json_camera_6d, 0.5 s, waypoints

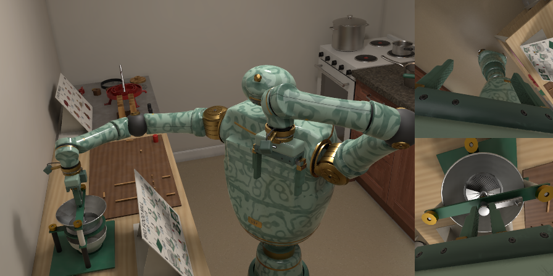R -469 225 1637, 6 88 47, -18 -46 87, 21. L 171 108 1103, 2 90 43, -74 -28 62, 110. Base. Camera 1168, -6 -88 -47
{"right": {"position": [-0.469, 0.225, 1.637], "rotation": [-0.982, 0.138, -0.132, -0.181, -0.457, 0.871], "gripper": 0.021}, "left": {"position": [0.171, 0.108, 1.103], "rotation": [-0.677, 0.323, -0.661, -0.736, -0.278, 0.618], "gripper": 0.110}, "base": [0.000, 0.000, 0.000]}

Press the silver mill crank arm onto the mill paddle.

{"right": {"position": [-0.469, 0.237, 1.644], "rotation": [-0.981, 0.139, -0.131, -0.182, -0.459, 0.870], "gripper": 0.000}, "left": {"position": [0.171, 0.108, 1.104], "rotation": [-0.677, 0.324, -0.661, -0.736, -0.278, 0.618], "gripper": 0.110}, "base": [0.000, 0.000, 0.000]}
